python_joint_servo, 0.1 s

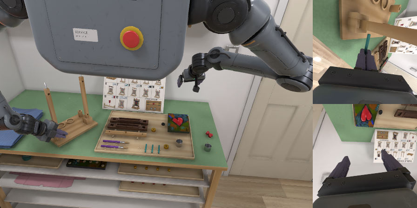R joints 18 58 -47 121 -29 -51 77, 480 -231 1134, 64 11 -76, -28 96 -9, 94. L joints 15 63 -104 80 39 4 -28, 261 380 887, 61 -37 -70, 60 -36 72, 7. Torso joints 785. Base. Camera -504 -145 1593, 85 7 -52, 11 -99 5
right.servo_j([0.318, 1.009, -0.819, 2.103, -0.504, -0.894, 1.347])
right.gripper.move(0.094)
left.servo_j([0.261, 1.092, -1.821, 1.402, 0.677, 0.075, -0.495])
left.gripper.move(0.007)
torso.move(0.785)
base.move(0.000, 0.000, 0.000)

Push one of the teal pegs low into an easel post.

left.servo_j([0.263, 1.092, -1.813, 1.380, 0.671, 0.089, -0.478])
left.gripper.move(0.000)
